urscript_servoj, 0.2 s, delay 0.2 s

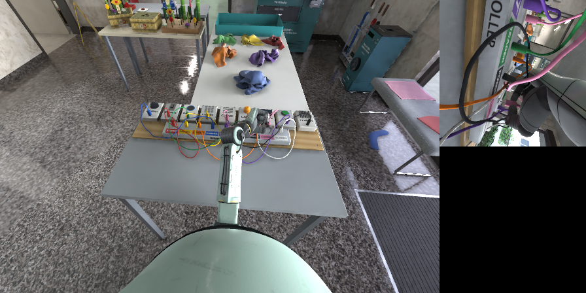R joints -1 19 101 -43 -57 -39, 743 -152 85, 27 -90 -35, 96 28 2, 1, tips 21 41 129, 25 67 132, 8 54 75, -14 52 67. Torso joints 503. Base. Camera 106 9 678, 63 7 -77, 11 -99 0
servoj([-0.0249, 0.3313, 1.7543, -0.7449, -0.9881, -0.6779])
rq_move(254)
set_thumb([0.021, 0.041, 0.129])
set_index([0.025, 0.067, 0.132])
set_middle([0.008, 0.054, 0.075])
set_ring([-0.014, 0.052, 0.067])
set_torso([0.503])
set_base([0.000, 0.000, 0.0000])

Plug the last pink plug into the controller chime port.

servoj([-0.0249, 0.3297, 1.7515, -0.7475, -0.9838, -0.6755])
rq_move(255)
set_thumb([0.023, 0.049, 0.126])
set_index([0.027, 0.058, 0.127])
set_ring([-0.014, 0.052, 0.066])
set_base([0.000, 0.000, 0.0002])
